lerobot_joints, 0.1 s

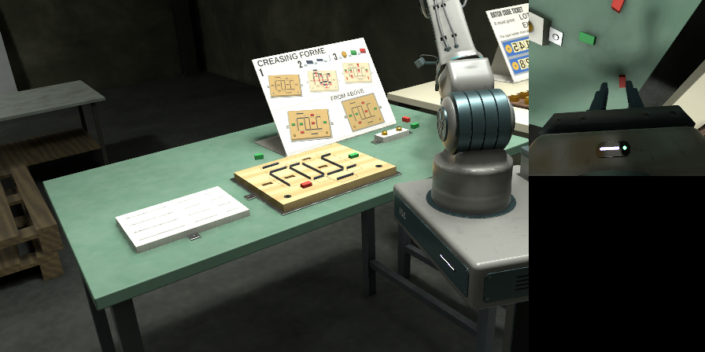R joints 102 52 -20 72 19 60 -85, -181 -584 48, 2 0 -100, -63 -78 -1, 32. Torso joints 519. Base. Camera 554 858 517, -10 -92 -38, -98 15 -10
{"j1.pos": 101.7, "j2.pos": 51.6, "j3.pos": -19.8, "j4.pos": 71.7, "j5.pos": 18.8, "j6.pos": 60.3, "j7.pos": -85.1, "grip.pos": 29, "t1.pos": 518.6, "forward.pos": 0.0, "left.pos": 0.0, "turn_left.pos": 0.0}

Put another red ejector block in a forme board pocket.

{"j1.pos": 102.1, "j2.pos": 53.2, "j3.pos": -20.2, "j4.pos": 70.0, "j5.pos": 19.4, "j6.pos": 60.1, "j7.pos": -83.1, "grip.pos": 29, "t1.pos": 518.6, "forward.pos": 0.0, "left.pos": 0.0, "turn_left.pos": 0.0}
